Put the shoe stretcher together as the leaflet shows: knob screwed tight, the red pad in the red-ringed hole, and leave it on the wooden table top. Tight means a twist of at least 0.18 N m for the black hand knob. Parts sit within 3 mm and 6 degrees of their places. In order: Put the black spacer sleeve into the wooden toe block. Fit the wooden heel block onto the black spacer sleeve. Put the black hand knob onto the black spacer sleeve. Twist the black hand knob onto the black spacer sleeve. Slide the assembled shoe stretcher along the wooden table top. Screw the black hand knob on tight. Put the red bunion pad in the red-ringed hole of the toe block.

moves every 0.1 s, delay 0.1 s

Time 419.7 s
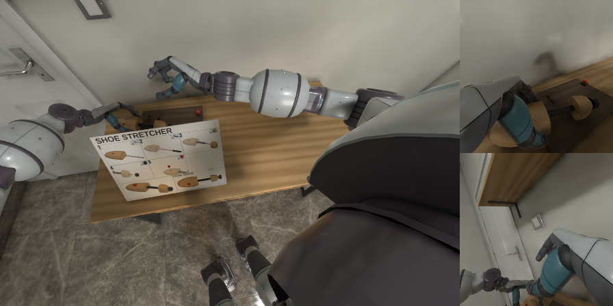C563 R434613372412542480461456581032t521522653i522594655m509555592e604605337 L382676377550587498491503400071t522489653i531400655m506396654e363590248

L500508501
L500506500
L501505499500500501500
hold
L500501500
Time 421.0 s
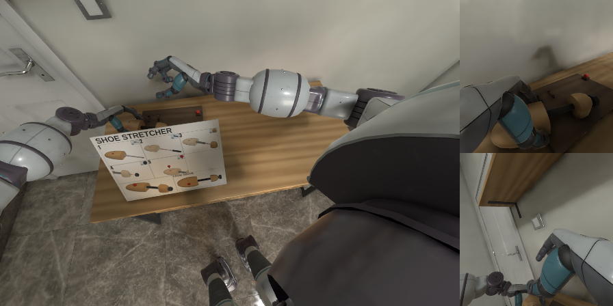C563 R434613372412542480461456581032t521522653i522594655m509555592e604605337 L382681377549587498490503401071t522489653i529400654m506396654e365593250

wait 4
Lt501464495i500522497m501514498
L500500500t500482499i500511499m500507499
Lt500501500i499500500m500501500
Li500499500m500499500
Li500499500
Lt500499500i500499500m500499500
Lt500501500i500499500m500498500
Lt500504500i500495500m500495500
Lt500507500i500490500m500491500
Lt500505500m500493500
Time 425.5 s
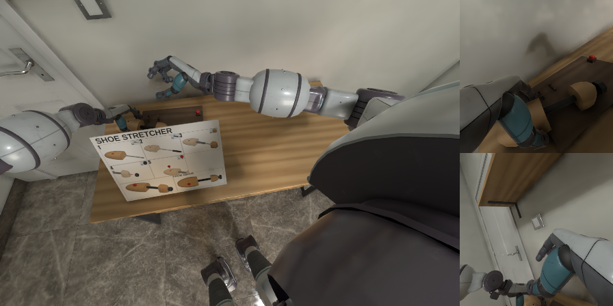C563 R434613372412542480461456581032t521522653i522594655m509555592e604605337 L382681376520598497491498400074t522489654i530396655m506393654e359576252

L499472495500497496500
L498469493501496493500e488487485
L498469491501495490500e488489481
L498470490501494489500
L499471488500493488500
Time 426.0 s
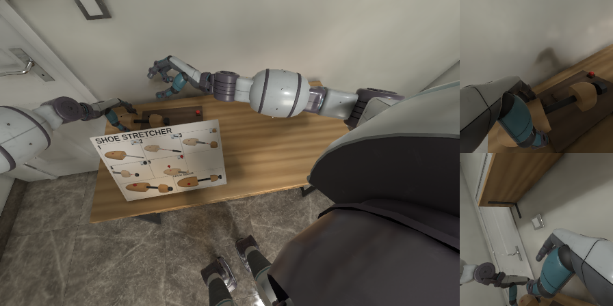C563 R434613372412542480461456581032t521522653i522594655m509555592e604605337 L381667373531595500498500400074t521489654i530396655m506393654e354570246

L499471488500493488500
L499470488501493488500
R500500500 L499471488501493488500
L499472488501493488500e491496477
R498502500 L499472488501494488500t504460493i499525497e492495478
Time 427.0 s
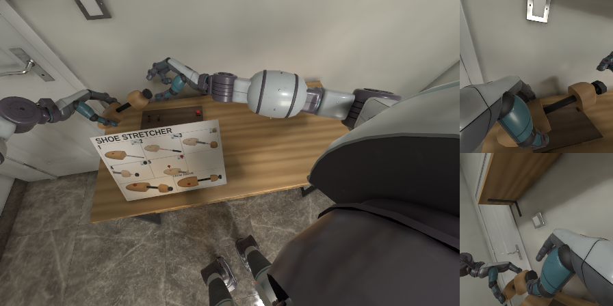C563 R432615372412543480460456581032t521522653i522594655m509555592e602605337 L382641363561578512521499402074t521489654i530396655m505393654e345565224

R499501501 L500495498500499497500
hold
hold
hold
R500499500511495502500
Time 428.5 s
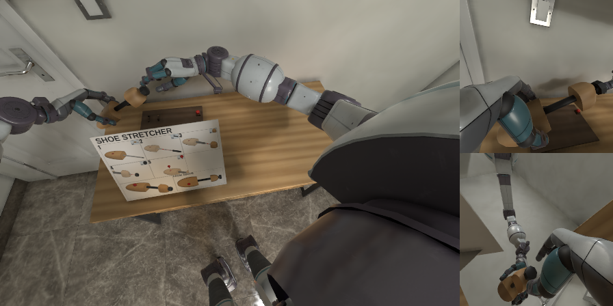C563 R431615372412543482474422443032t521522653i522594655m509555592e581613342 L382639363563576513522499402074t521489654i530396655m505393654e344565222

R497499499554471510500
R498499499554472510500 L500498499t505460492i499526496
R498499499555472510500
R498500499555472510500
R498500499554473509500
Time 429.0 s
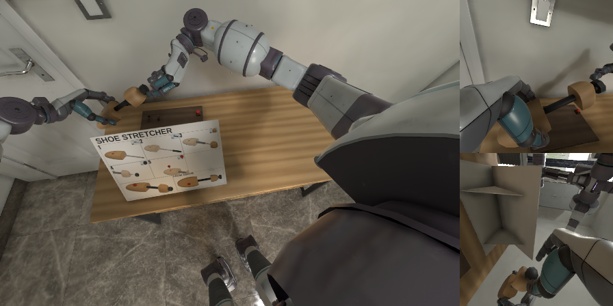C563 R430615372412543481523504403032t521522653i522594655m509555592e566600354 L382639363563576513522499402074t523489653i530396655m505393654e345565221

R498501499554473509500
R498500500554473510500
R497500499554473510500
R497501499554474511500
R497501498554474511500
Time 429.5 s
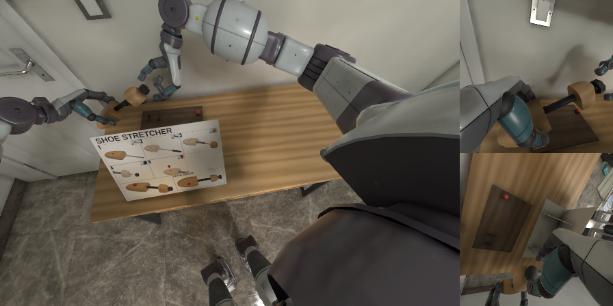C563 R428616372413544480549581467032t521522653i522594655m509555592e567589360 L382639363563576513522499402074t523489653i529396655m505393654e345565221

R498501499554474511500
R497501499554474512500
R498502499554474512500 Lt502460492
R497502498554474512500
R498502498552474512500
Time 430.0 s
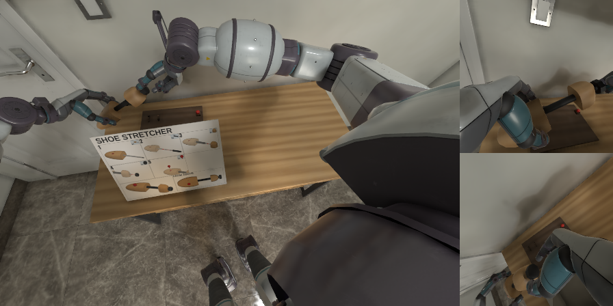C563 R427616372413545480522571567032t521522653i522594655m509555592e580587358 L382639363563576513522499402074t522489653i529396655m505393654e344565221

R498502498545477511500
R499502498536482510500
R499501499521490507500
hold
hold
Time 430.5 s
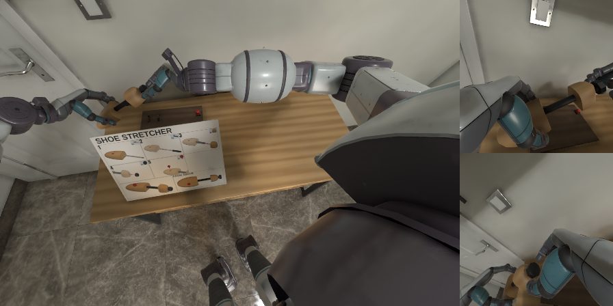C563 R426617371413546481488518598032t521522653i522594655m509555592e591591352 L382639363563576513522499402074t522489653i529396655m505393654e344565221

R500501499
R500501499500500501500
hold
R500500500498501500500t500504500i500496500
R499499500495502500500t500507500i501493500
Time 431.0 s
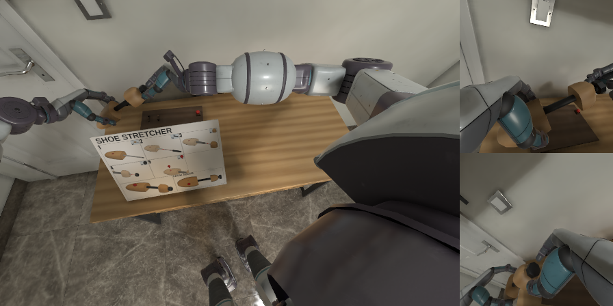C563 R426617371413544481488519598032t521522653i522594655m509555592e591592352 L382639363563576513522499402074t522489653i529396655m505393654e344565221

R498499499494502499500t500510500i501490500e496495505
R498500499493502499500t500511500i501489500
R499500499489505497500t500507500i500496500
R500500499480510495500t501505499i501494499m500500499
R500499499469516493500t502513496i502486496m500500496
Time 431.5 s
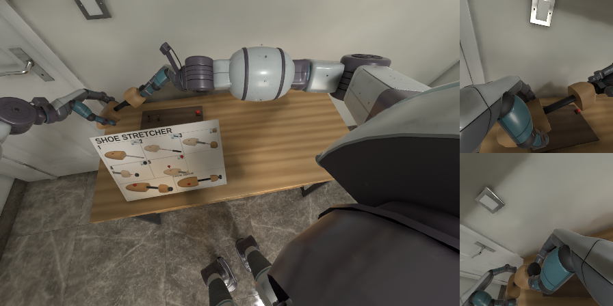C563 R425617370412544480495534594017t521532654i523584655m509555592e589590353 L382639362563576513522499402074t522489653i529396655m505393654e344565221

R499499500458521491500t503521494i504478493e473491513
R499500499450524488500t503521494m500500496
R499499499448526487500t503523493i503477493m500500496
R500499498447526487500m500500496
R500499498447525487500t504523494m500500496
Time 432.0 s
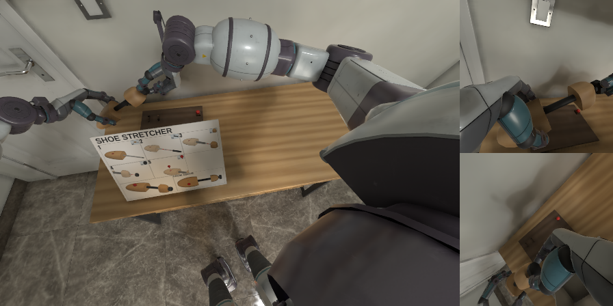C563 R425617370412543481534586538015t520533653i523582654m509555586e577588358 L382639362563576513522498402074t522489653i529396655m505393654e345565221

R500498499447525487500
R499498500447525487500m500500496
R499499500447525488500
R500499500447526488500m500500497
R500500500447526488500m500501498
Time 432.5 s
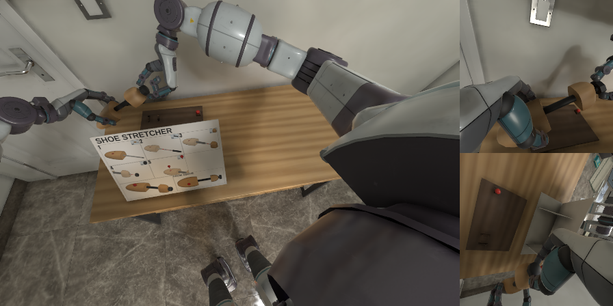C563 R425617370413545481546565440015t521532653i523582654m509555581e563591359 L382639362563577513522499402074t522489653i529396655m505393654e345565221

R500499500447526489500
R501500500447526489500
R501501500447526489500
R501501500447526489500
R501501500447526489500
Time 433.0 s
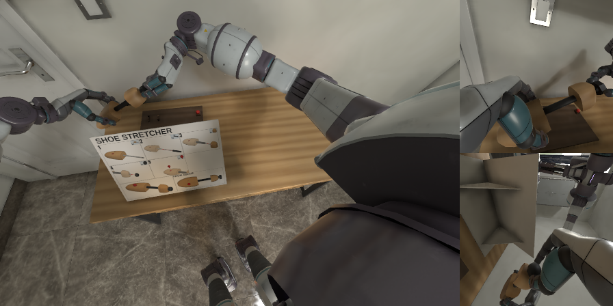C563 R425617370413546480511479403016t521532653i523582654m509556579e561602353 L383639362563576513522499402074t521489653i530396655m505393654e344565221

R501500500447527489500
R501501500447527490500
R501501500448528490500
R501501500448528489500
R502500500452525491500
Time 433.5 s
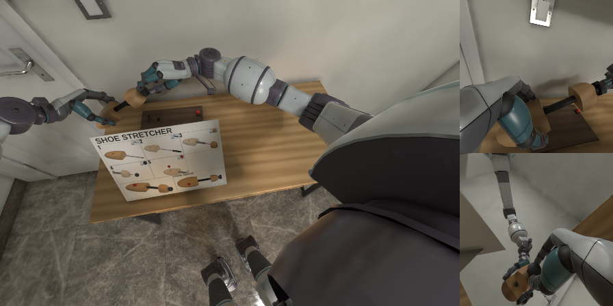C563 R424617370414546479463415463016t521532653i523582654m509556579e574615342 L382639362563576513522499402074t521489653i530396655m505393654e344565221

R502501499461521493500
R501502499474515495500t502512497i501489497
Rt500500499i500499500
R501501500t500499500i500501500
hold
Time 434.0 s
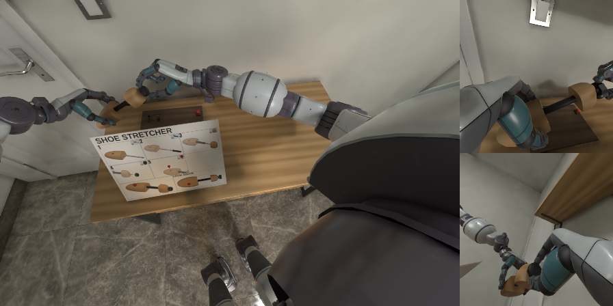C563 R425617370413545479452414517018t520531653i523583655m509556579e587617335 L382639362563576513522499402074t521489653i530396655m505393654e344565221

Rt501500500i500501500
hold
R500499499499500500500t501495500i500504500m500500501
Rt501492500i499508500m500499506 Lt505459493m502515498
R500500500500500500500t501494500i499508500m500498509
Ri499504500m500498509
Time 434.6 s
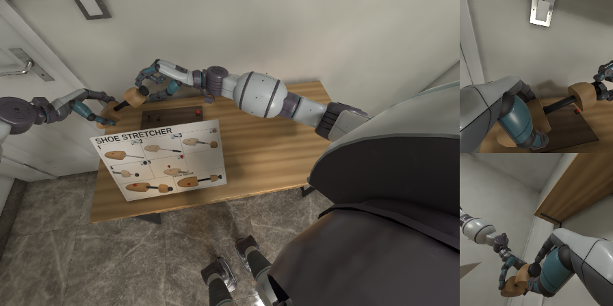C563 R425617370413544478452414517025t521526653i522588655m509555581e587618335 L382639362563576513522499402074t521489653i530396655m505393654e344565221

Rm500500507
Rm500501505
R501499500507496502500t500501500
R501499500520490505500
R501498501535483508500
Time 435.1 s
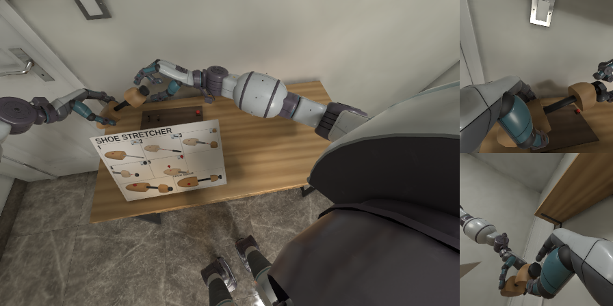C563 R425617370413544479452413514030t521523653i522593655m509554592e586618335 L382639362563576513522499402074t521489653i530396655m506393654e344565221

R502498501546477510500
R502498501551473511500
R502499500553472511500
R501499500554472511500
R501498500554472511500
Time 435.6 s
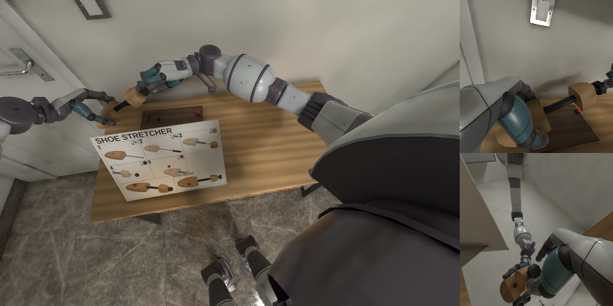C563 R426616370412544480479428434029t522524653i522593655m509555593e571614343 L382639362563576513522499402074t521489653i530396655m506393654e344565221

R500498500554472510500 Lt506459493
R500499500554472510500
R500499500554472510500
R501499500554472510500
R501499500554473510500
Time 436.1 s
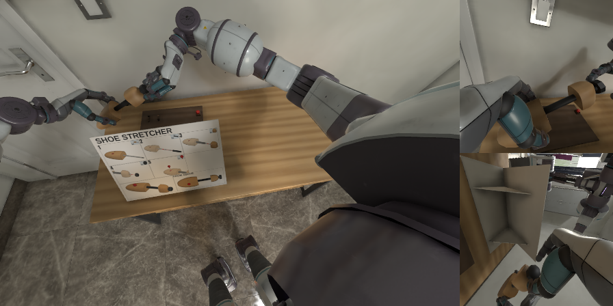C563 R426616370412543480528513405029t522524653i522593655m509555593e561599355 L382639362563576513522499402074t523489653i530396655m506393654e345565221

R501499500554473511500
R501499500554474511500
R500499500554474511500
R500499500554474511500
R501500500554474512500
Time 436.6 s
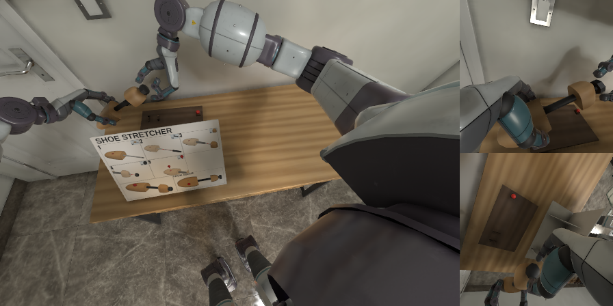C563 R426616371412544480548585477029t522524653i522593655m509555593e567590360 L382639362563576513522499402074t523489653i530396655m506393654e344565221

R501500500553474512500 Lt503459493
R501500499553474512500
R500500499553474513500
R499501499553474514500
R500501499546477512500e530508485
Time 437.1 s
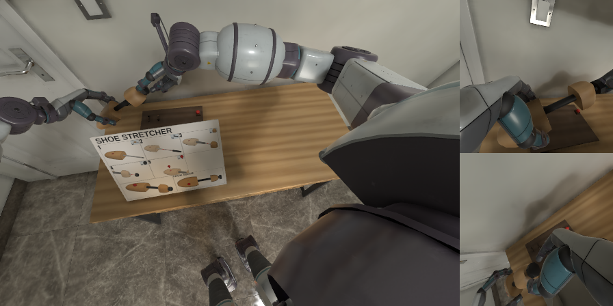C563 R426616371413545479516566573029t522524653i522593655m509555593e582588357 L382639362563576513522499402074t523489653i530396655m506393654e344565221

R500501498533484509500
R500501500522489507500
R499503500517491506500e510516488
R500502500512494505500e507520486
hold
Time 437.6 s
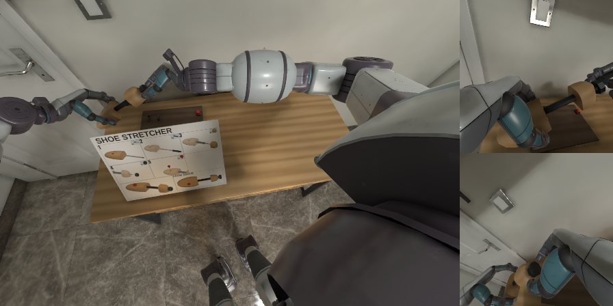C563 R425616371413545479484515598029t522524653i522593655m509555593e592592351 L382639362563576513522499402074t523489653i530396655m506393654e344565221

R501499500501500502500
hold
R500501500
hold
R500500500499500500500t500501500i500498500
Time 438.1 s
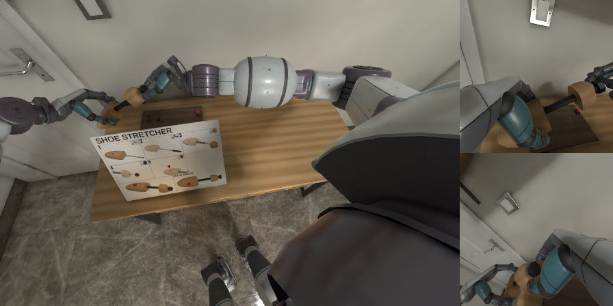C563 R425617370413544479482509598029t522524653i522593655m509555593e593596349 L382639363563576513522499402074t523489653i530396655m506393654e344565221

R500500500496501499500t500505500i501494500 Lt502459493m500514499
R499501501493503498500t500508500i501491500
R498501501492504498500t500510500i501490500
R498501501490505498500t500510500i501495500
R499499501483508496500t500498500i500499500
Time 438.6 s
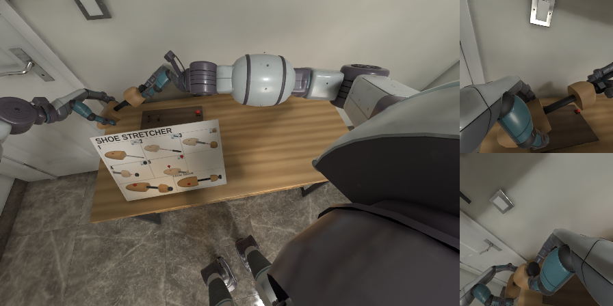C563 R425617371413544479486519597017t521531653i523584655m509555593e591595350 L382639363563576513522499402074t522489653i529396655m506393655e344565221

R500499500473513493500t501506499i501491498m500500498
R499499500461519490500t502515496i502482495m500499496
R499500499452524488500t502522494i503479493
R499499499448526486500t503521494i503482494m500500496
R499499499447526486500t504523494i503480494m500500496
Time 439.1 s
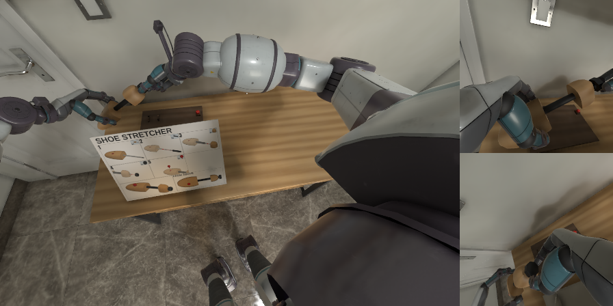C563 R425617371412542479519572567013t520533653i523579654m509554589e582594354 L382639363563576513522498403074t524489653i529396654m505394655e344565222

R499499499446526486500m500500496
R500499499446526486500m500500496 Lt499460493m501514498
R499499499446525486500m500500496
R499499500446525486500
R499499500446526487500t505521494m500500496
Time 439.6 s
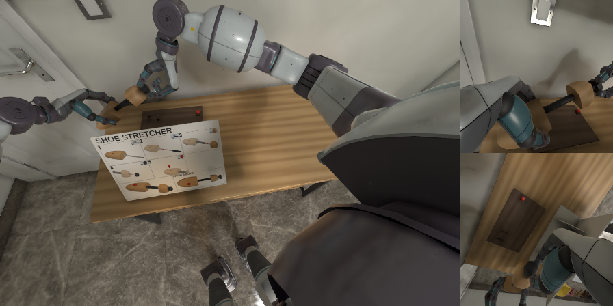C563 R425617371412544479548582470011t520535653i523579654m509554582e565595357 L382639363563577513523498403074t524489653i529396654m505394655e344565222

R499500501446526487500
R500500501446526487500 Lt499459493
R500500500446526487500m500502499
R500501500446527488500t504521494i504479493
R500501500446527488500t500509498i501491498
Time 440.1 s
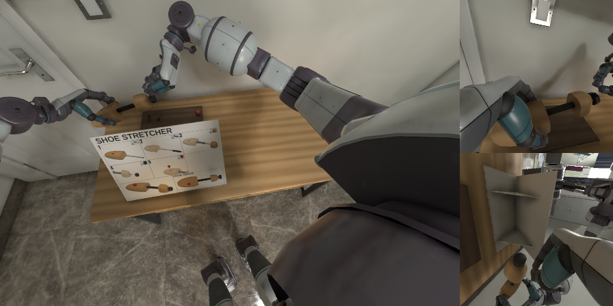C563 R425617371413545479527507404000t523549649i526565650m509555579e556602354 L382639363563577513522498403071t520488653i529398654m506394655e344565221

R501502501447527488500t500508498
R501501501458521491500t498488504i498513504m499498514 L500501500t504475492i500518496m500519497
R501502501478511496500t499489504m500498510 L500502500t502485495i500515497m500517497
Ri498512503 Lt498521507i501489504m499497502
R499500500499501501500m500500503 Lt498521508i501489505m499492503
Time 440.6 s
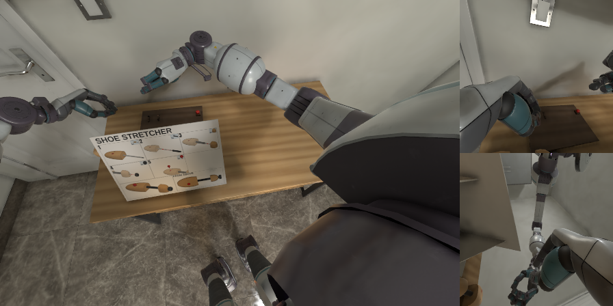C563 R424617371414545478492444417004t522540653i524575654m509554589e562614345 L382639363563576513522499402000t523443645i529428650m506420651e344565222

Rt500499500 Lt498515507i501494504m500496503
Lt500500502i500502501m500504501
Rm500501502 Lt500495500i500506500m500505500
L500500500t500493500i500506500m500506500
R500501500 Li500506500m500506500
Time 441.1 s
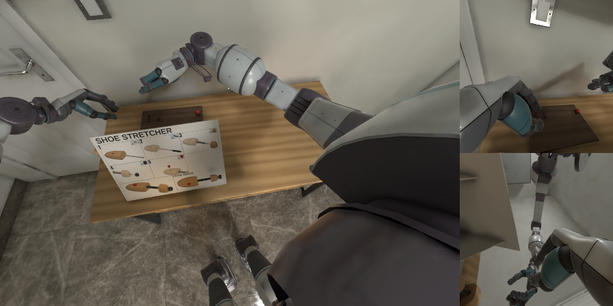C563 R424617371413544478492444418007t522538653i523578655m509554592e562614345 L382639363563576513522499402019t521459653i530422655m506416655e344565222

Li500506500m500506500
Lt500496500i500506500m500506500
Lt500495500i500506500m500506500
Lt500495500i500507500m500506500
Lt500496500m500506500
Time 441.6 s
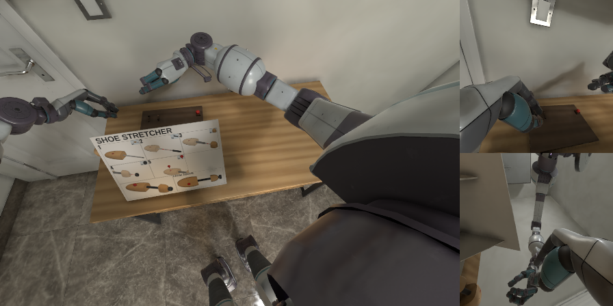C563 R424617371413544478492444418007t522538653i523578655m509555593e562615345 L382639363563576513522499402003t522452654i530431655m506426655e344565222

Lm500506499
Rt500496500i500504500 L498502499500500501500t500505499i500495499m500500499
Rt500493500i499507500 L496504497500501503500t500509500i500488501m500495500
Rt500490500i499510500 L491509494499503506500t500511500i500489500m500491501
Rt500489500i499511500 L487514491499504509500t500512500i500489499m500490500
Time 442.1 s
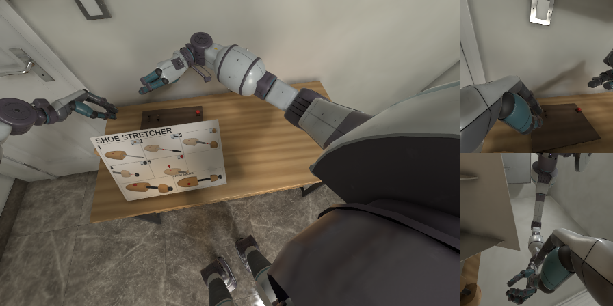C563 R424617371413544478492444418015t522533653i523583655m509555593e562615345 L381641362561578512521499402009t521456653i530426656m506427654e344565221

Ri499508500 L483519489498505511500t500511500i500490499m500489500
L481521487498505513500t500512500i500489500m500489500
L480520487498506513500t500511500i500489500m500489500
L480520486499506514500t500512500i500489500m500489500e498493499
L481521486498506513500t500512500i500489500m500489500
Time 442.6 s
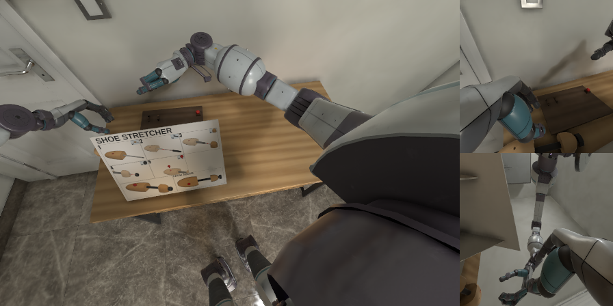C563 R424617371413544478492444418028t521524653i522592655m509555593e562615345 L371651355545589505512499401043t521473654i530410655m506410655e344564220

L481521487498505513500t500512500i500489500m500489500
L483522489498505512500t500511500i500489500m500489500
L487522491499504510500t500511500i500489500m500489500
L492520494499502506500t500511500i500489500m500489500
L496520497500501503500t500511500i500489500m500489500e502505504
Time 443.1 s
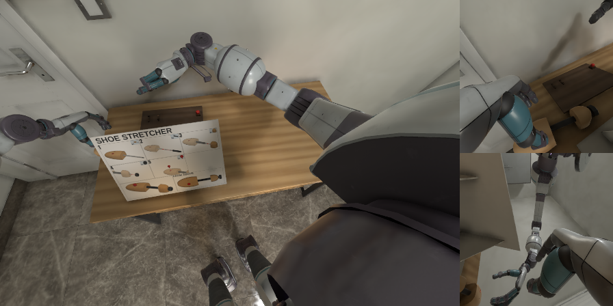C563 R424617371413545478492444418029t521524653i522592655m509555593e562615345 L362662349527596500504498400078t521491654i530392655m506392655e344563220

L499520499
L500519500
L500516500
L500511500
R500499500 L500507500
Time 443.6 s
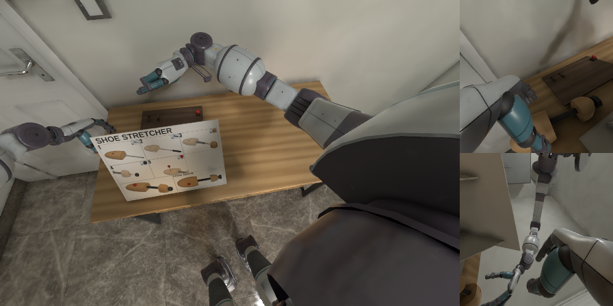C563 R424617371413545478492444418029t521524653i522592655m509555593e562615345 L362671349526597499503499400097t521501654i530383655m506383655e345567222

hold
hold
hold
hold
hold
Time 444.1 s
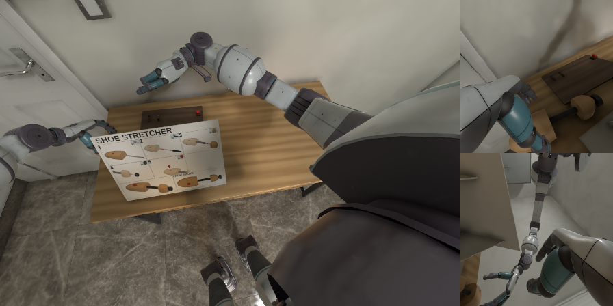C563 R424617371413544478492444418029t521524653i522592655m509555593e562615345 L362672349525597499503499400097t521501654i530383655m506383655e345568222

hold
R500501500
hold
hold
hold
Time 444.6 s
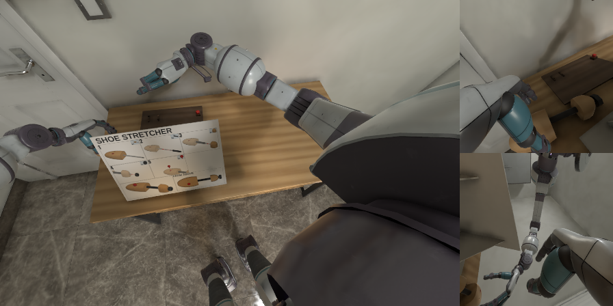C563 R424618371413544478492444418029t521524653i522592655m509555593e562615345 L362672349525597499503499400097t521501654i530383655m506383655e345568222

hold
hold
hold
hold
hold
